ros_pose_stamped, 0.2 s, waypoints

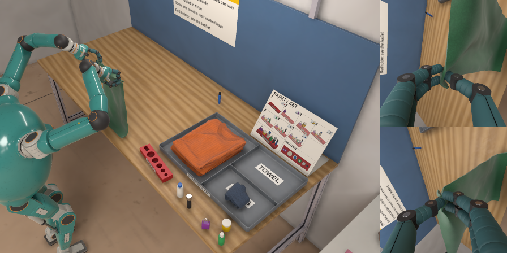R 567 -103 387, 68 16 -72, -73 9 -67, 0, tips 0 -6 143, 12 5 144, -12 8 145. L 568 113 400, 69 -14 -71, -72 -13 -68, 0, tips 0 7 143, 12 -9 145, -12 -10 146. Base. Camera -97 -1568 1488, 45 58 -68, 78 -62 -1
right_pose: {position: {x: 0.5671, y: -0.1028, z: 0.3871}, orientation: {x: -0.644, y: 0.666, z: -0.194, w: 0.321}}
right_gripper: {position: 0.0000}
right_thumb: {thumb_x: 0.0000, thumb_y: -0.0060, thumb_z: 0.1426}
right_index: {index_x: 0.0115, index_y: 0.0054, index_z: 0.1445}
right_middle: {middle_x: -0.0115, middle_y: 0.0084, middle_z: 0.1455}
left_pose: {position: {x: 0.5682, y: 0.1134, z: 0.3998}, orientation: {x: -0.679, y: 0.628, z: -0.326, w: 0.198}}
left_gripper: {position: 0.0003}
left_thumb: {thumb_x: 0.0000, thumb_y: 0.0074, thumb_z: 0.1430}
left_index: {index_x: 0.0115, index_y: -0.0094, index_z: 0.1455}
left_middle: {middle_x: -0.0115, middle_y: -0.0104, middle_z: 0.1456}
base: {forward: 0.0000, left: 0.0000, turn_left: 0.000}

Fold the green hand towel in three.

right_pose: {position: {x: 0.6093, y: -0.0979, z: 0.3671}, orientation: {x: -0.645, y: 0.664, z: -0.196, w: 0.323}}
right_thumb: {thumb_x: 0.0000, thumb_y: 0.0089, thumb_z: 0.1345}
right_index: {index_x: 0.0115, index_y: -0.0047, index_z: 0.1392}
right_middle: {middle_x: -0.0115, middle_y: -0.0058, middle_z: 0.1388}
left_pose: {position: {x: 0.6041, y: 0.1104, z: 0.3798}, orientation: {x: -0.679, y: 0.629, z: -0.325, w: 0.194}}
left_gripper: {position: 0.0000}
left_thumb: {thumb_x: 0.0000, thumb_y: -0.0080, thumb_z: 0.1349}
left_index: {index_x: 0.0115, index_y: 0.0039, index_z: 0.1397}
left_middle: {middle_x: -0.0115, middle_y: 0.0035, middle_z: 0.1395}
base: {forward: 0.0005, left: 0.0003, turn_left: 0.000}
